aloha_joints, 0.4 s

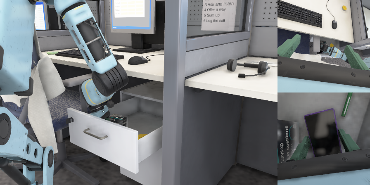R joints 25 28 -24 90 8 -87 -44, 305 -371 25, -14 -33 -93, -93 37 1, 71. L joints 127 22 -51 119 86 -81 -127, 416 -41 729, 32 -70 -63, -77 -58 26, 110. Torso joints 317. Camera -755 -415 530, 96 -9 -28, -10 -100 -1
[2.220, 0.383, -0.884, 2.079, 1.494, -1.419, -2.209, 1.00, 0.441, 0.489, -0.416, 1.570, 0.143, -1.517, -0.763, 0.65, 0.317]

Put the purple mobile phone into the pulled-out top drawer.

[2.220, 0.383, -0.884, 2.079, 1.494, -1.419, -2.209, 1.00, 0.443, 0.485, -0.419, 1.556, 0.140, -1.505, -0.763, 0.56, 0.317]
